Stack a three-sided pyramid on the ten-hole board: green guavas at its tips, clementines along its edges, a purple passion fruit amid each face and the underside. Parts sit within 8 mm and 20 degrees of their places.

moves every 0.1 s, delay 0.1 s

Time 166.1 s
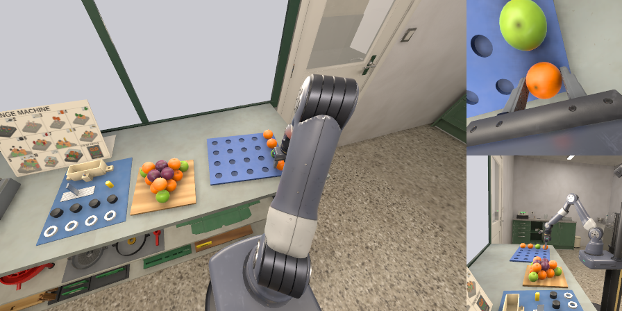C548 R560670384499600509599500513054e544546328

R500484500
R497471499
R493460498500499500500
R482457497500498500500
R470460497500497500500
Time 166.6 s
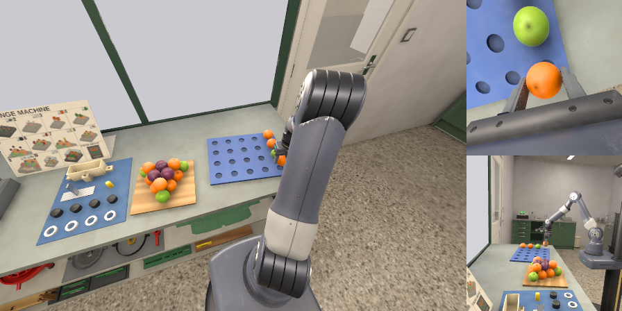C548 R558658384499600509599500514053e542540321

R460468495500496500500
R454478494500496500500
R450486494500495501500
R448492494500495501500
R448494494500495501500
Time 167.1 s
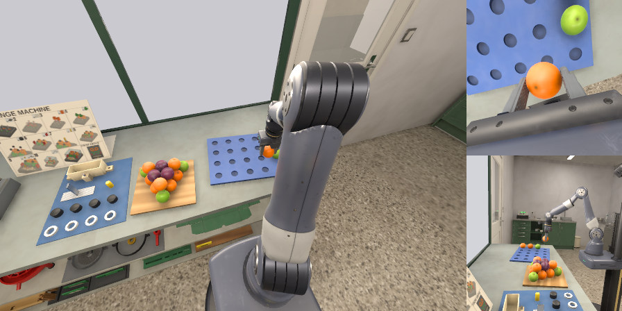C548 R536643382499600509598499521053e531533310

R448494494500495500500
R448494494500495500500
R449494494500495501500
R449494494499495501500
R448494494499495501500
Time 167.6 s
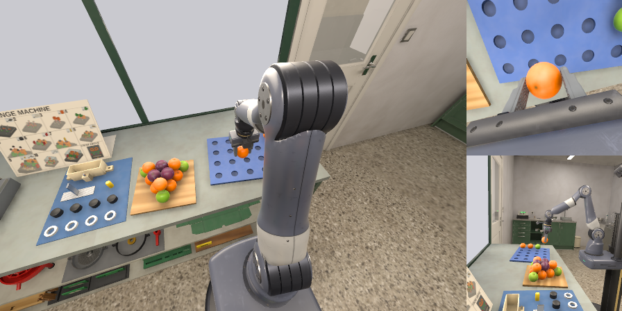C548 R508639379498600509595499530053e522532306

R447494494500495501500
R448494494500496501500
R449494494500496501500
R448494494500495501500
R448493494500495500500
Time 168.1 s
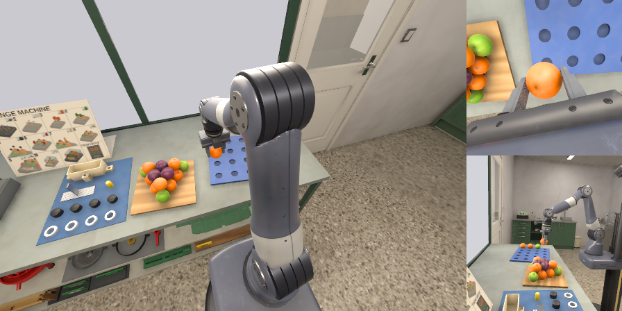C548 R479637376497600508593500538053e512533306

R450494494500495500500
R449494494500495501500
R449494494500495501500
R449494494500495501500
R450494494500495501500
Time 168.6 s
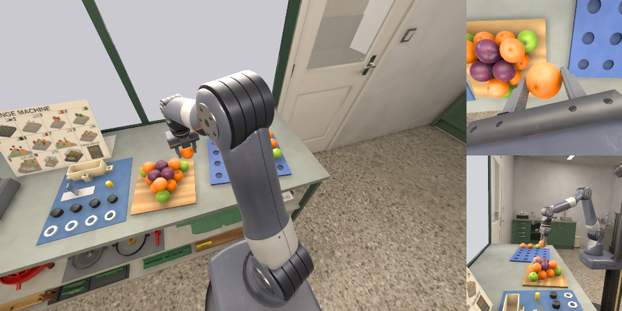C548 R450633373497600508588499547053e499538309

R449493494500495501500
R449494494500495500500
R451496494500495500500
R456499494500496501500
R469502496500497501500
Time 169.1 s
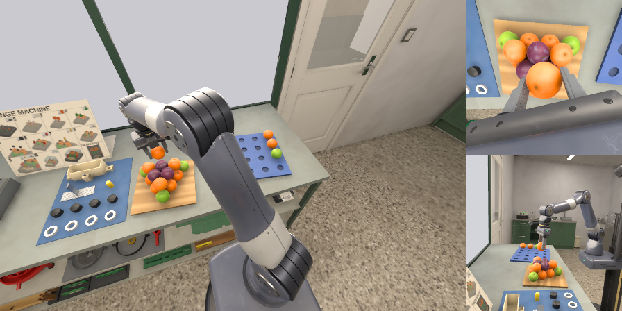C548 R422631370496600507584499555053e484547312

R483504498
R494502499500499501500
hold
hold
hold
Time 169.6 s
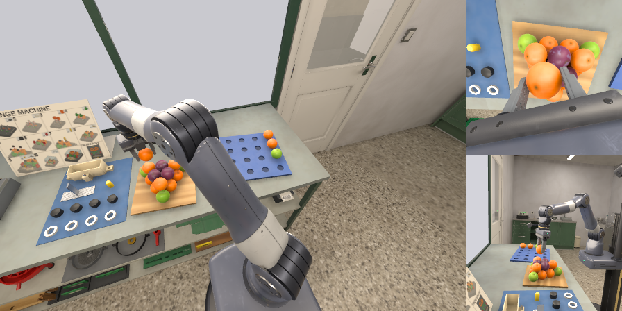C548 R412632369495600507582500557053e479551313

hold
hold
R503499499
hold
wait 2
R502506500
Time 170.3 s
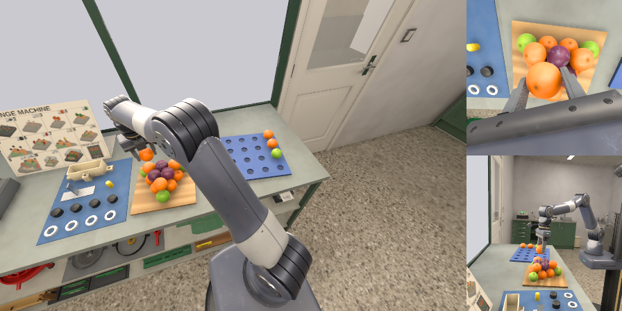C548 R413632369495600507582500557053e479551313

R503515500
R503523500501500500500
R502526500
R501521500
R501514499
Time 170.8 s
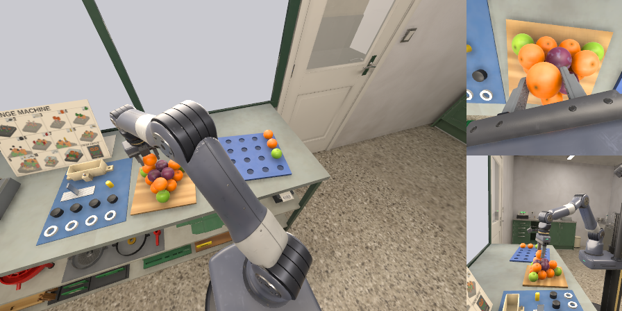C548 R413642369495600508582500557053e477553314

R501508499
R501504499500500500513
hold
hold
hold
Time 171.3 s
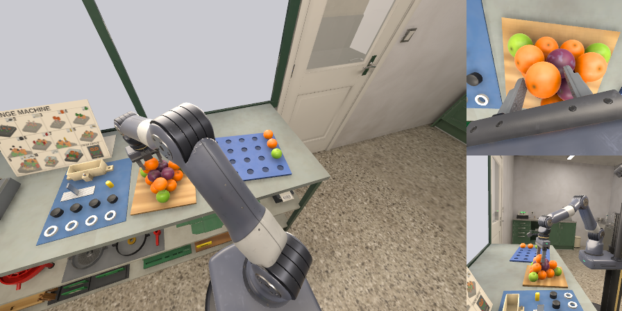C548 R413647369495600508582499557066e476555315

hold
hold
R502492499
R503484499
R507472500
R515466501500501500504
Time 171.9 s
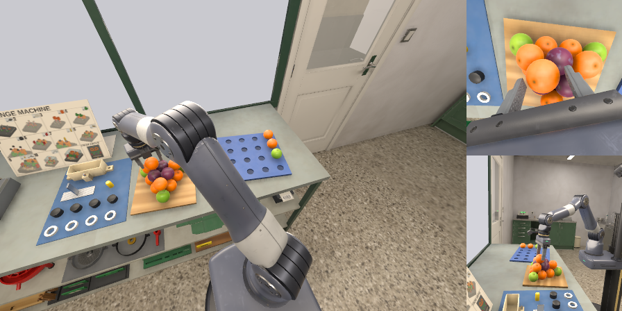C548 R414642369495600508582499557066e477553314

R529470507
R542482513500502500500
R549492517500503500500
R550500518500503500500
R550504518500502500500
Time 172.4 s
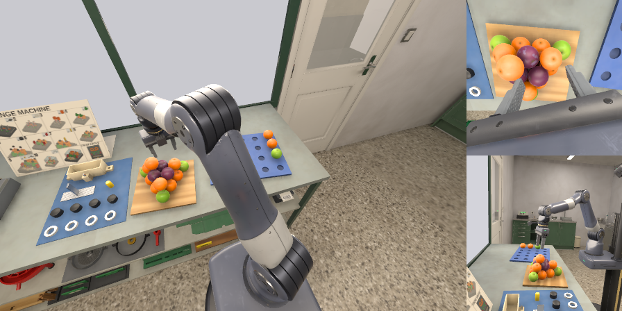C548 R433632375495600508584500554070e489544312

R550506518500502500500
R549506518500503500500
R549506518500503499500
R549507518500503499500
R549507518500503500500
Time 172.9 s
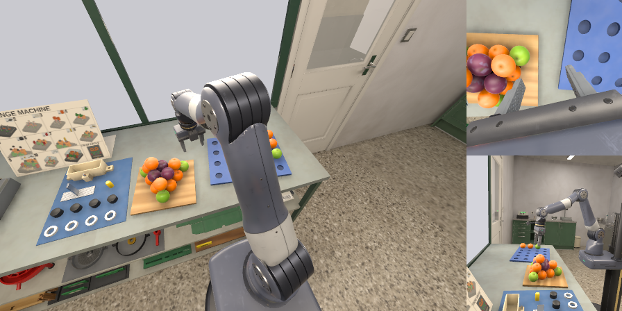C548 R460636385496600508586500550070e501540315

R550506519500503500500
R550506519
R549507518500502499500
R549507518501503500500
R549507518501503500500
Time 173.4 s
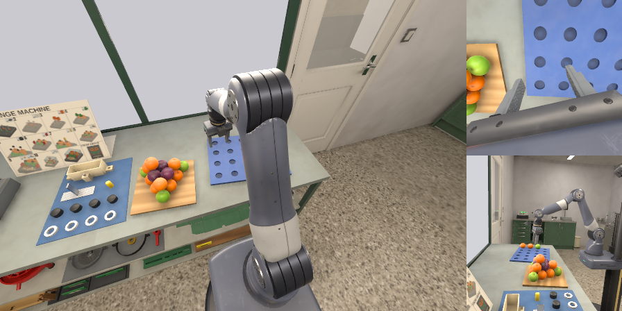C548 R487640396496600507589500546070e511540320

R549506518500503499500
R548506518500503499500
R548506517500503500500
R550507518
R549507518501502500500
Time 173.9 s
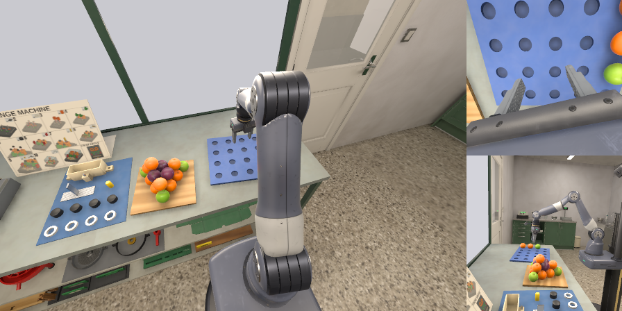C548 R514644406496600507591501541070e522543327

R548507518501503499500
R548506518500503499500
R549508518500503500500
R548510517500503500500
R545513516
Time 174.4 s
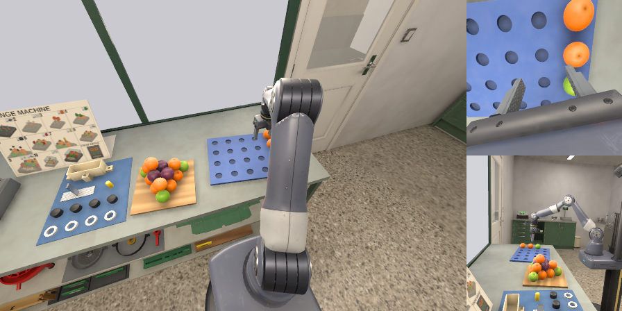C548 R540648416496600508593501537070e533550335

R538516514500502499500
R525515509
R512513504501501500500
R504507500
R501501499
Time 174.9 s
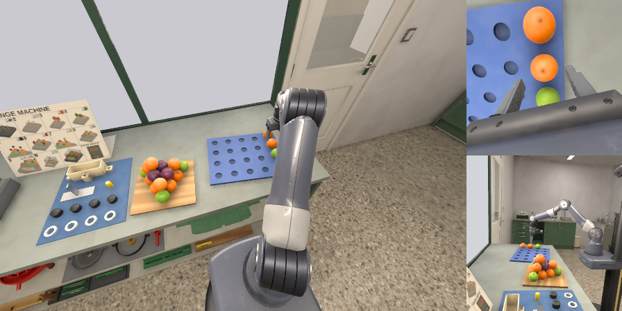C548 R555656422496600508594501534070e541559342

hold
hold
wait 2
R499499499
hold
R499499498
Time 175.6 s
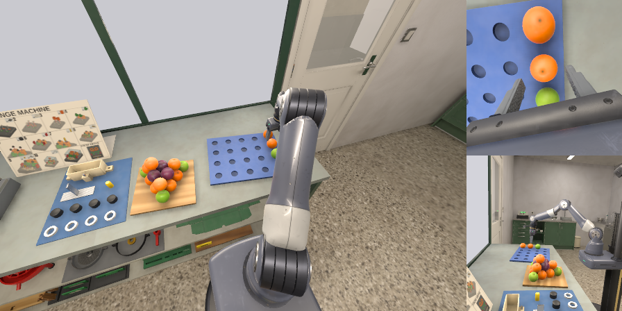C548 R554656422497600508594500534070e541560342

hold
hold
hold
R500507499500500500496
R499516499
R499525500
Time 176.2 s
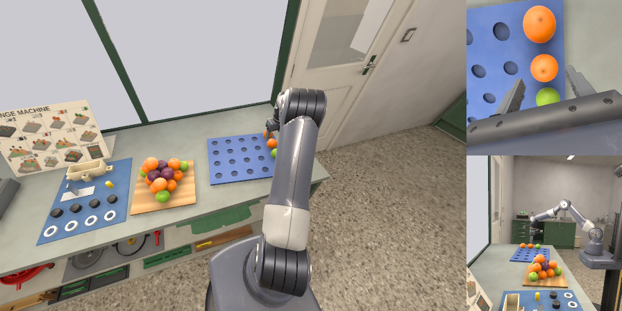C548 R554657421497600508594500534067e541560343

R499528500500500499496
R500522500
R500513500500500500496
R500506500
R500501500501500500496
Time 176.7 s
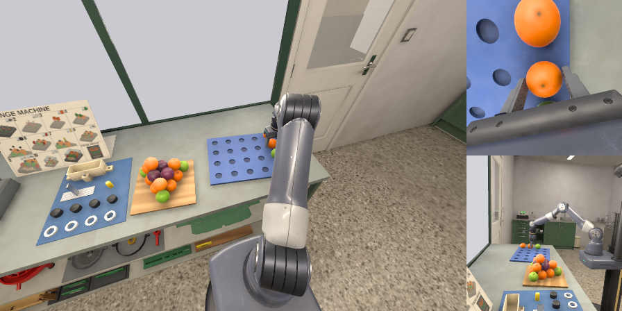C548 R554669422497600508594500534058e542566347

R500498499
R500498499500500500496
hold
R500499499500500500496
hold
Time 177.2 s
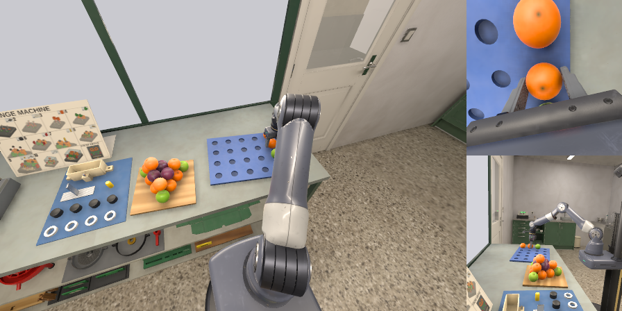C548 R554670422497600508594500534054e542566347

R500499499500500500506
R500498499
R500492499
R499483499
R497470498
R494460496500499500500
R484456492500497500500
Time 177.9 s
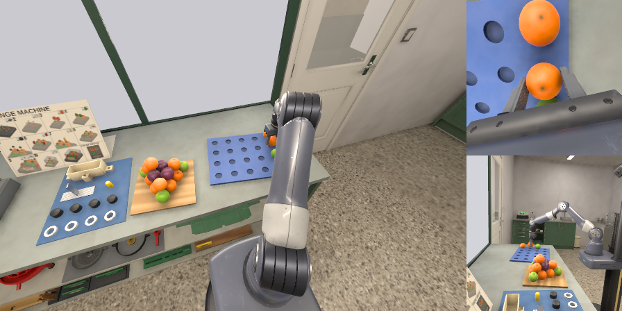C548 R553663422497600508594500534053e541562345

R473459488500495500500
R464467485500494500500
R457476482500492500500
R454485480500492500500
R453490480500492501500
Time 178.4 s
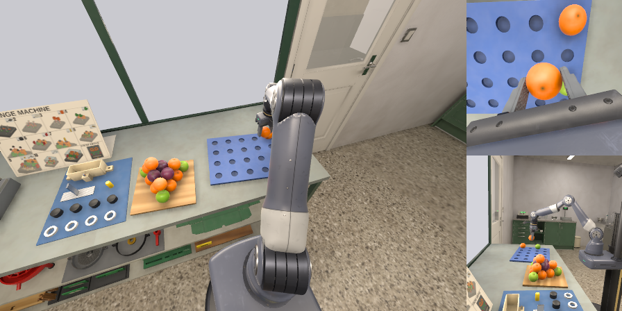C548 R537644415497600508590499544053e533549334

R452492480500492501500
R452493480500492500500
R451493480500492500500
R451493480499491501500
R453493480499491501500
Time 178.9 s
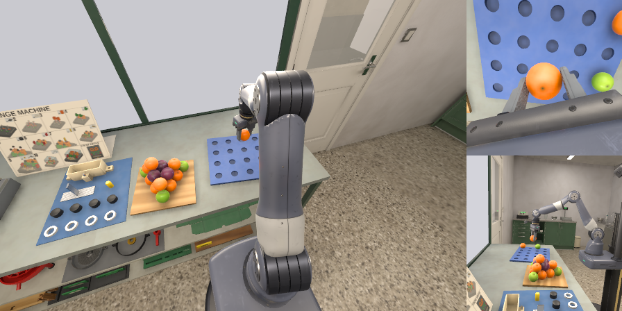C548 R511639405496600508582499557053e522542325

R452493480500492501500
R452492480500492500500
R452493480500492500500
R451493480500492501500
R452493480500492501500
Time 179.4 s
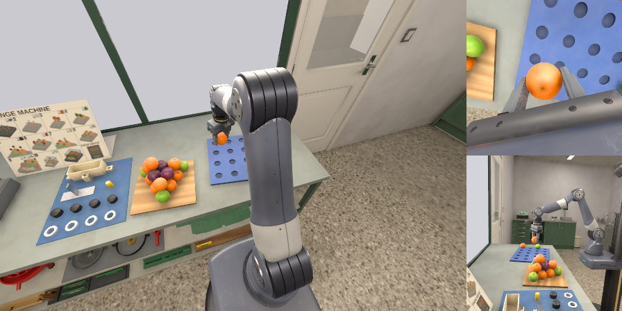C548 R484636394495600506572499569053e512539319

R452492480500492501500
R452492480500491500500
R452493480500491500500
R453494480500492501500
R453493480500492501500
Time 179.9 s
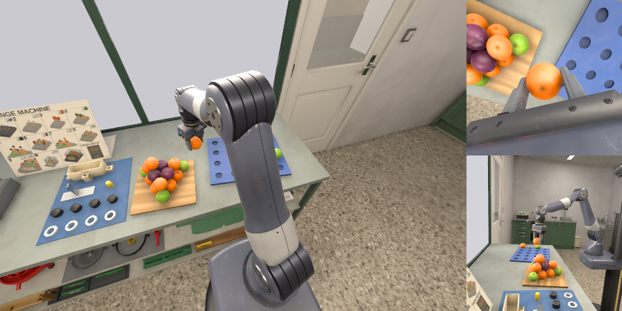C548 R457632384494600506560499580053e502540314

R453493480500492501500
R455496481500492500500
R460498483500493500500
R472501488500495501500
R484503493500497501500
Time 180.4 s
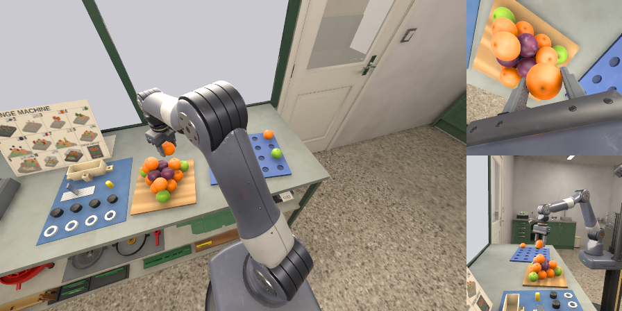C548 R432630374493600505548499588053e491543312

R494502497
hold
hold
R502499499
hold
R502503499500499500500
